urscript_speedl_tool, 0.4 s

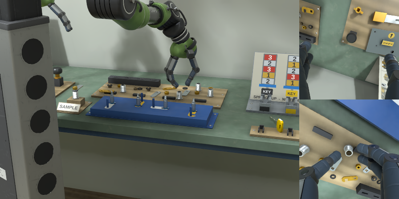R 100 485 1444, -5 100 -3, -95 -6 -31, 29, tips 0 -23 146, 12 22 147, -12 23 147. L -368 337 1614, 14 99 -2, -98 15 10, 126, tips 0 75 145, 12 -74 147, -12 -74 147. Base. Camera 552, -1 35 94, 100 1 0

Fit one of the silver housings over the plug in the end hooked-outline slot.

speedl(in_tool([-0.010, -0.003, 0.012, 0.00, 0.00, -0.01]), a=5) # right
rq_move(196) # right
set_thumb([0.000, 0.000, 0.000]) # right
set_index([0.000, 0.000, 0.000]) # right
set_middle([0.000, 0.000, 0.000]) # right
speedl(in_tool([-0.001, 0.000, 0.000, 0.00, 0.00, 0.00]), a=5) # left
rq_move(0) # left
set_thumb([0.000, 0.000, 0.000]) # left
set_index([0.000, 0.000, 0.000]) # left
set_middle([0.000, 0.000, 0.000]) # left
set_base([0.000, 0.000, 0.000])
